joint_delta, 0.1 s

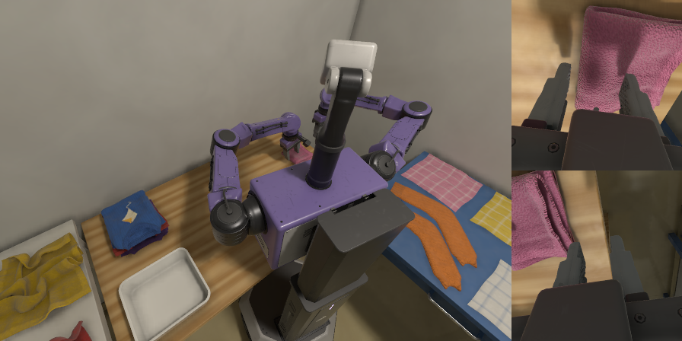R joints 126 70 51 105 -48 -97 47, 477 -357 102, -1 5 -100, 22 -97 -6, 28. L joints 95 -11 77 68 -58 -78 113, 453 -198 49, 4 -21 -98, 21 -95 21, 52. Torso joints 642. Base. Camera -265 331 865, 62 -29 -73, -41 -91 1

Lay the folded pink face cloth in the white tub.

L485489488486483520491500 B500500500
